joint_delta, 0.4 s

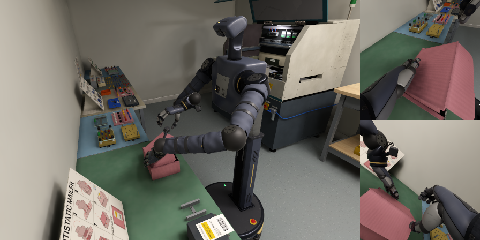R joints 37 19 -70 133 -21 -103 60, 449 -23 1078, 47 -3 -88, 88 7 47, 65, tips 15 6 124, 21 84 125, 4 88 125, -12 87 121, -27 88 109. L joints 68 40 -91 82 107 -48 -3, 515 100 944, -48 -25 -84, -71 67 20, 30, tips 55 -104 74, 27 -143 96, 4 -154 102, -18 -145 97, -40 -123 85. Torso joints 814. Base. Camera 690 948 1613, -28 -85 -45, -94 34 -5

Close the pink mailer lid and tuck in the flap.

R463472457468433517556486t500509500i500496500m500493500r500493500l500493500 L500500500500500500500501t500500500i500500500m500500500r500500500l500501500 B500500500
